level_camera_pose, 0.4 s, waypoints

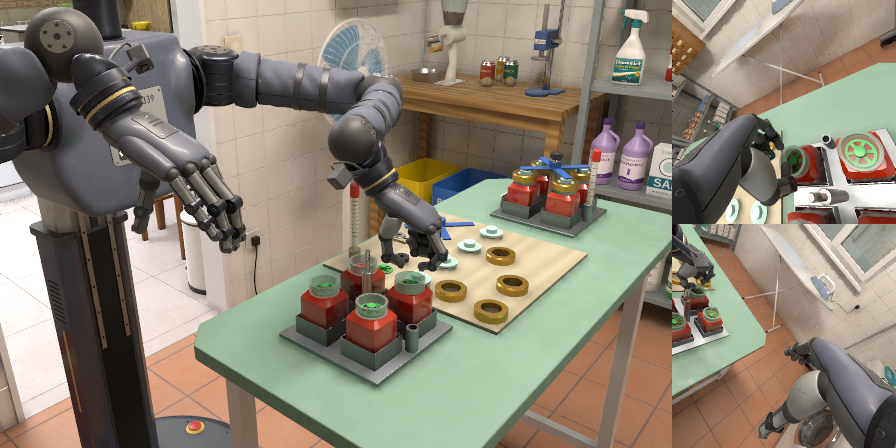R -166 270 625, 0 100 0, 96 0 -28, 96, tips 15 -12 123, 21 106 124, 4 106 125, -13 107 122, -28 104 102. L 113 445 858, 0 100 0, -93 0 37, 9, tips 18 -30 107, 18 -64 107, 6 -43 73, -10 -40 65, -21 -39 59. Base. Camera 557, 0 39 92, 100 1 0
R458567406500600500596500472096t500500500i500500500m500500500r500500500l500500500 L528611465500600500407500537009t500500500i500500500m500500500r500500500l500500500 B500500500

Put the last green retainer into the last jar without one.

L526614484500600500435500576012t499502500i499498500m499500500r500500501
